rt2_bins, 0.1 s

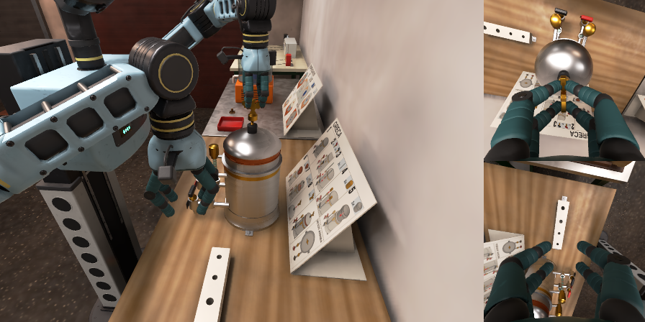R 360 -315 330, 0 0 -100, -99 -16 0, 36, tips 19 -26 131, 19 26 131, -19 26 131, -19 -26 131. L 458 18 385, 0 0 -100, -19 98 0, 1, tips 19 7 130, 19 -10 130, -19 -9 131, -19 8 131. Base. Camera 492 -646 634, -9 83 -55, 100 10 -2

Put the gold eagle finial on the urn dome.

0 128 128 128 128 128 128 173 128 128 128 128 128 128 128 128 128 128 128 128 127 128 128 128 128 128 254 128 128 128 128 128 128 128 128 128 128 128 128 128 128 128
